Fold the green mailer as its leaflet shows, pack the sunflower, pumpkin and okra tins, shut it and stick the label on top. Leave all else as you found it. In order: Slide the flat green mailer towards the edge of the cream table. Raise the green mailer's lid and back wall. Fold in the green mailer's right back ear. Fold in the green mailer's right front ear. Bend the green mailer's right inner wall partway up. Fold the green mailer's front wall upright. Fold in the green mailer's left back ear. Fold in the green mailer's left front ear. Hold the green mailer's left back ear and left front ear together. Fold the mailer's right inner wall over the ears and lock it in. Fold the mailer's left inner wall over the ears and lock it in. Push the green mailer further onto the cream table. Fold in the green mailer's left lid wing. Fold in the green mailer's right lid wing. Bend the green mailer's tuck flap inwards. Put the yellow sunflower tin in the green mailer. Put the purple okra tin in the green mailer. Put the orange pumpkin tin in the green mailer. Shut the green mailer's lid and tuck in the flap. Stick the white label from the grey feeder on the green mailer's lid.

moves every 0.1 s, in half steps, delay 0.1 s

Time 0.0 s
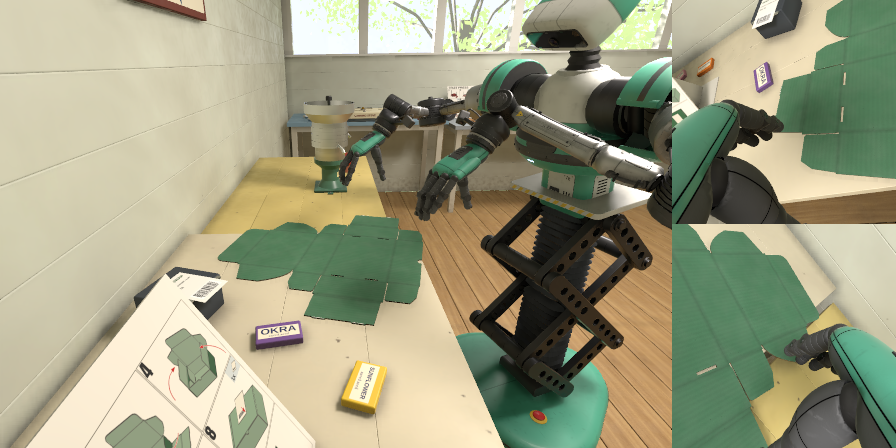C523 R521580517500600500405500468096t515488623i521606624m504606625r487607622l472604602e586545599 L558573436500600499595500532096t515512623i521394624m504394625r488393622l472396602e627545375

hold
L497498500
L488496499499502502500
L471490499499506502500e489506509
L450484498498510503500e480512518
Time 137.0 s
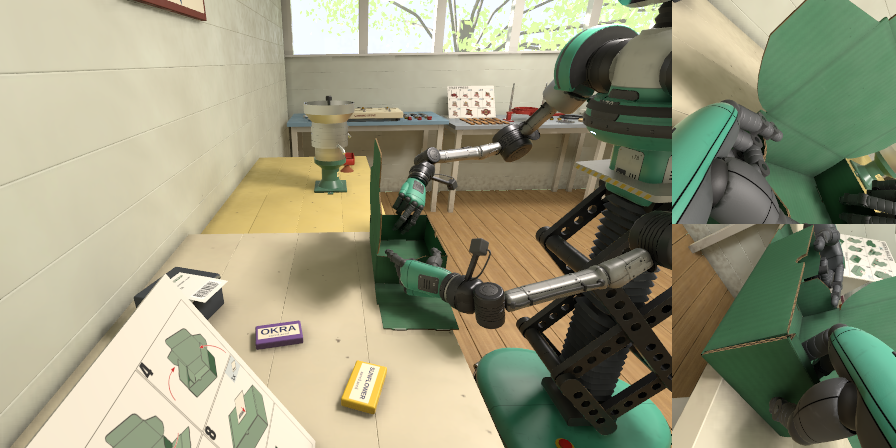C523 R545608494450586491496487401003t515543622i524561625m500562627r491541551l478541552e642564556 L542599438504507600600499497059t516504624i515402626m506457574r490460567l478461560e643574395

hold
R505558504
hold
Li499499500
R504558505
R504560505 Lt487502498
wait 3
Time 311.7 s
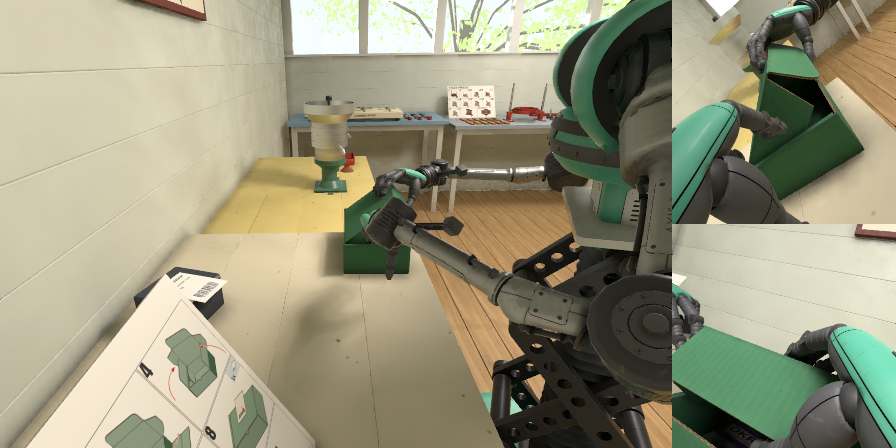C523 R538586481451559436436426481072t516504624i521592625m504590625r488588622l473587609e654570497 L529592425502592540496540408096t516510624i523398626m506396625r490460566l478461560e570558315

R516516499498500513500 L547506500503496500500
R510510500499500509500 L532504501
L513502499
hold
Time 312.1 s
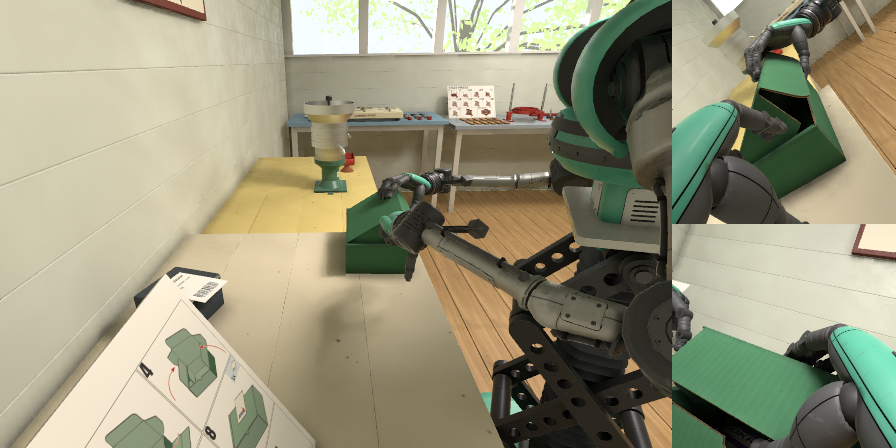C523 R540588481446555436442421481072t516505624i521592625m504590625r488588622l473587609e656572492 L537593425501591541498541409096t516510624i523398626m506396625r490460566l478461560e575556312

hold
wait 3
L499502502
hold
hold
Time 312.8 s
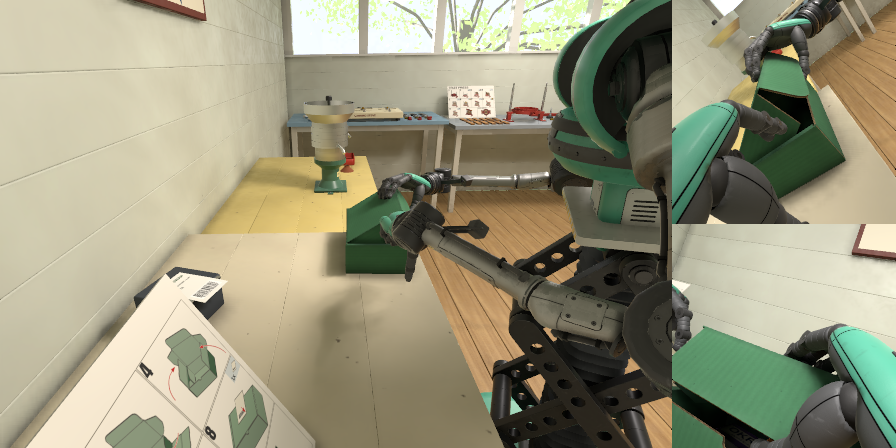C523 R540588481446555436442421481072t516505624i521592625m504590625r488588622l473587609e656572492 L536593425501591541498541409096t516510624i523398626m506396625r490460566l478461560e575556312

hold
L493512517
L488524533
R500502500 L490530542498502499500
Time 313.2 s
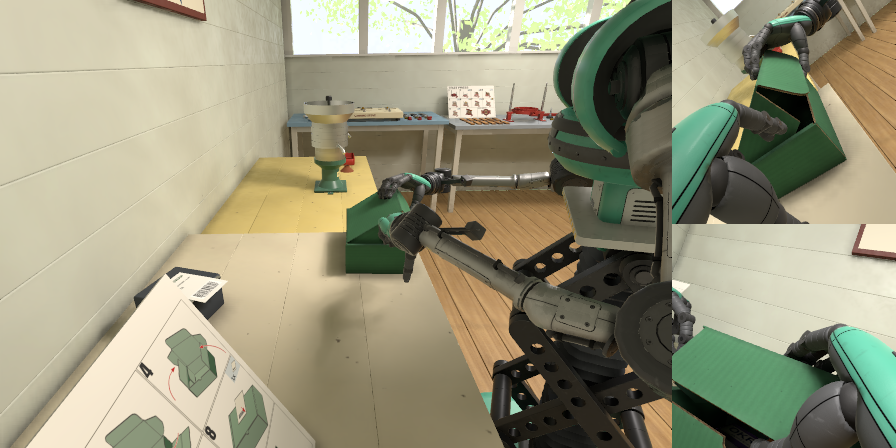C523 R540588481446555436442421481072t516505624i521592625m504590625r488588622l473587609e656572492 L536595427501591541498541409096t516510624i523398626m506396625r490460566l478461560e575557313

L492530539
L495526524500502500500
R500500500 L497522508
L498518499
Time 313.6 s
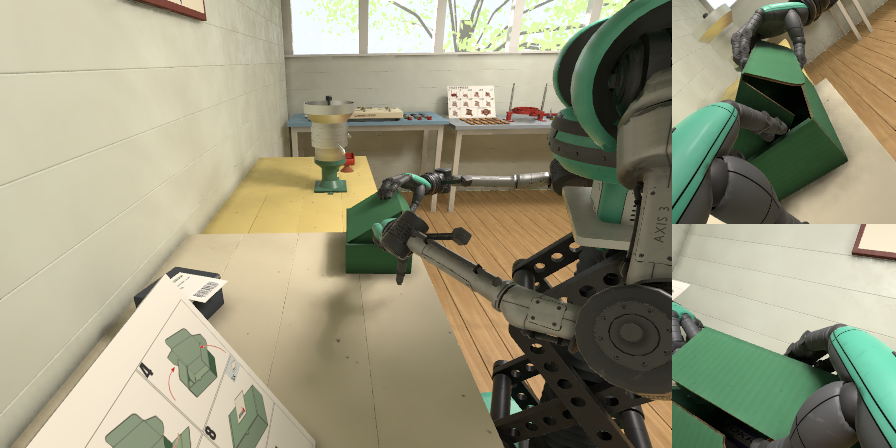C523 R540588481446555436442421481071t516505624i521592625m504590625r488588622l473587609e656572492 L534601434502591541496541409096t516510624i523398626m506396625r490460566l478461560e572563321

L498518499
R496500495500502500500 L494514495499502502500
R493500490500504500500 L484512491497506500500
R487502481498508499500 L469510485496510499500m500503501
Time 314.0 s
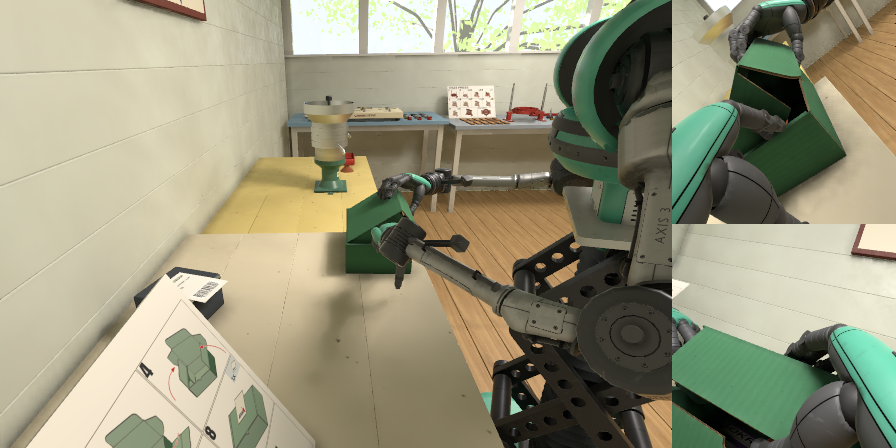C523 R540588481446555437442421481071t516505624i521592625m504590625r488588622l472587609e656572492 L533603433502591542495542409096t516510624i524395625m507394625r490460566l478461560e573564321

R480502473498514499500 L455508480496512499500
R475500467500516500500 L448508477497516500500m500504501
R473500463499518502500e504510474 L442508475497518500500i500503501m500505501
R469502461499520502500 L440508474496518499500
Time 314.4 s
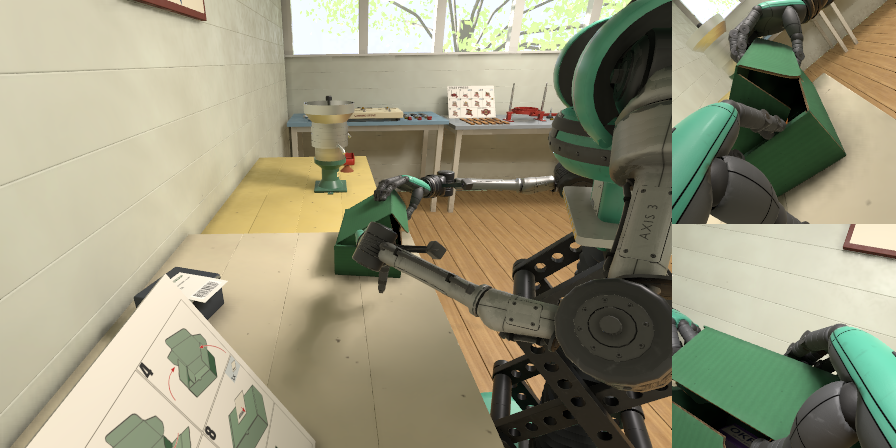C523 R536588476440555442440421487071t516505624i521592625m504590625r488588622l472587609e657574488 L524603429506591542486543411096t516510624i524395624m507394625r490460566l478461560e568563323

R470502459500520500500 L439506475496518499500i500503501m500505501
R469500458500520500500 L436506476494520501500i499503501m499505501
R468500459498520499500 L436508476494520501500i499503501m499505501
R470500463498518499500 L441508479496518499500m499505501
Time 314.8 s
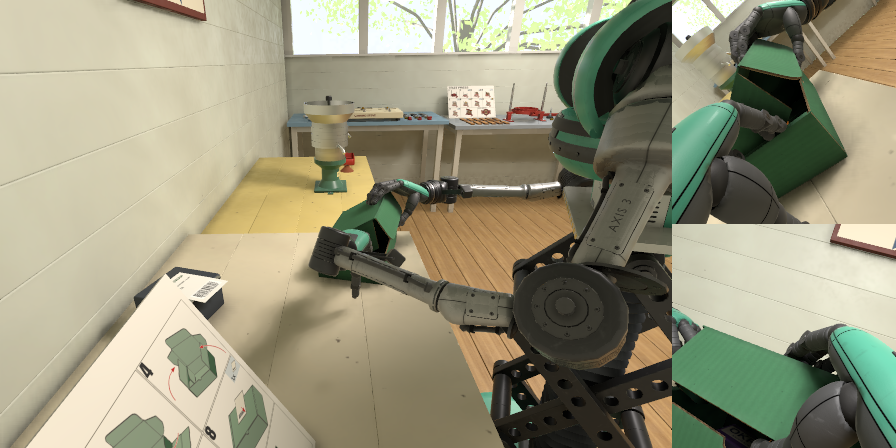C523 R529588468432555451439421496071t516505624i521592625m504590625r488588622l472587609e657576482 L512603424512591541473542413096t516510624i524396625m507395625r490460566l478461560e559562330

R472500467500516500500 L448508482496516499500
R478500472499514502500 L458508487496512502500i499503501
R482500477499510502500 L465508490496508502500m499505501
R488500486500506500500 L480508493494506501500i499503501
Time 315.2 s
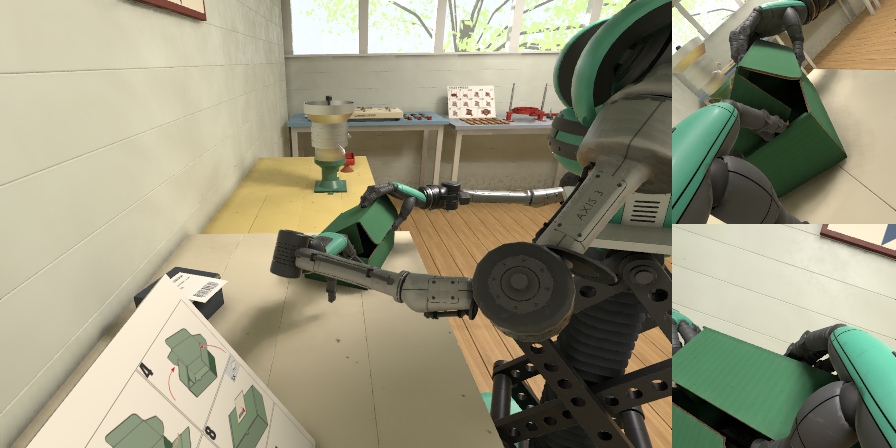C523 R525588463427555459439421503071t516505624i521592625m504590625r488588622l472587609e656577476 L502603421516590540464543417096t516510624i524396625m506396625r490460566l478461560e551560337

L494508498494502501500
hold
hold
R500500500 Li500503500
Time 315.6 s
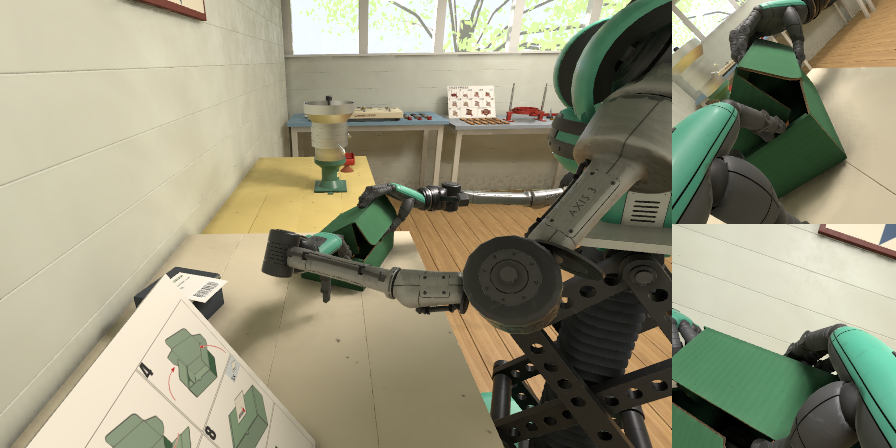C523 R524588462427555460439421504071t516505624i521592625m504590625r488588622l472587609e656578475 L500602421517591539463542417096t516510624i523397625m506396625r490460566l478461560e549559340

hold
hold
Li500503501
R498500499t499503500 Li500505502
Rt500501500i500499500 L501514496i500504502m500505501
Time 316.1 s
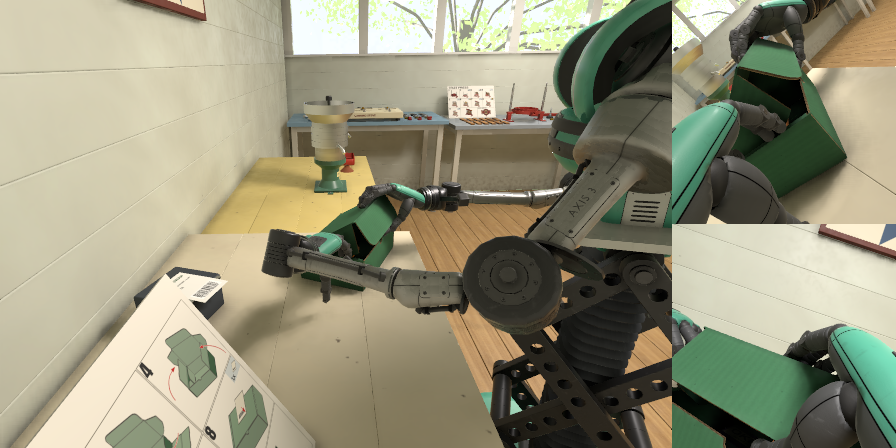C523 R524588462427555460439421504071t516505624i521592625m504590625r488588622l472587609e656578475 L500603421517591539463542417096t516510624i524397624m506396625r490460566l478461560e549559340

Rt500499500i500501500m500501500l500501500 L499520494i500503501
R498502499501502496500t500499500r500501500 L499526492
R500502497501504488500t500498500i500502500m500502500r500503500l501500500 L499530492
R502504497503506482500t500497500i500503500m500503500r500503500l501501500e507484559 Li500505502
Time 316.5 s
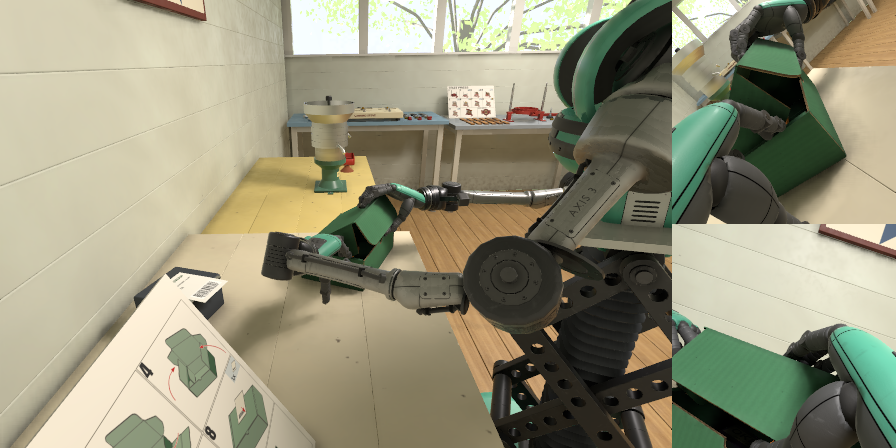C523 R524588462427556461438422504073t516504624i521593625m504591625r488588622l472588609e656577476 L500603420517590540463543418096t516510624i524395624m506394625r490460566l478461560e549559340

R501498496502506484500t500494500i500505500m500505500r500506500l500503500 L501528496i500507502m500509502
R499490494502506484500t499488500i500509500m500511500r500511500l500511496e502506480 Lm500510502
R499490494502508480500t499485499m500514500r500514500l500512495 Li500509503m500511502
R501492498503512472500t499490499i500505499m500510500r500509500l500512494 Li500510503m500512502
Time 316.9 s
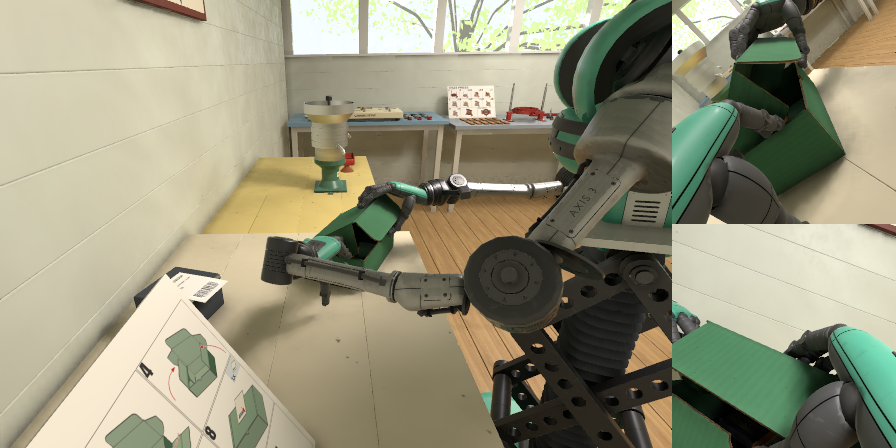C523 R525587461432564464430429505088t516497624i521600625m504598625r487596622l472593608e657576482 L500604420517590541463545418096t516510624i524393624m506392624r490460566l478461560e549560340

R500492500505514466500i500502499m500503500r500506500l500509495e480514404 Li500511503m500513502
R500492500507514466500t500501500l499506497e473508438 Lm500514502
R500490500506512467500t500501500i501503499l499502499e469506461 Li500512503
R500488497506512467500e465506477 Lm500514503
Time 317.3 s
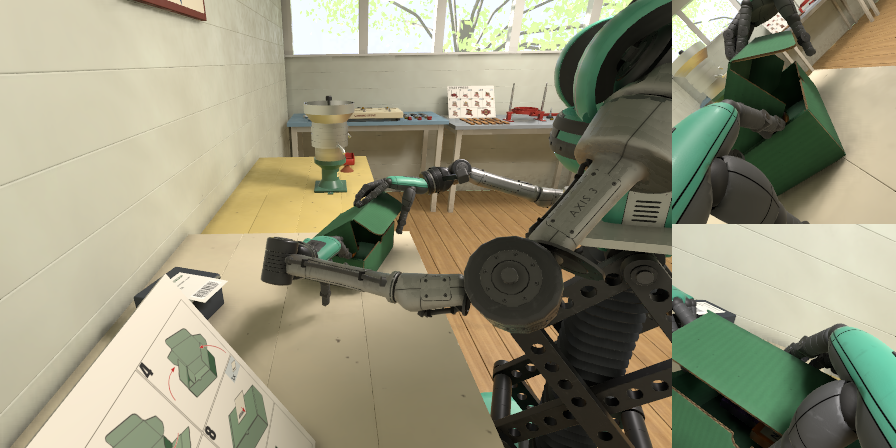C523 R526586460445579472417446510096t515487623i521603625m504607625r487607622l472605602e654579463 L500604420517589541463545418096t516510624i524394624m506393624r490460566l478461560e549560340

R496486495506512467500i500504499e457504494 L501526496m500515503
R495486494505514466500e449504505 Li500510502
R492486494505514466500e442502515 Li500509502m500515502
R489484495505512466500i500499500e434500524
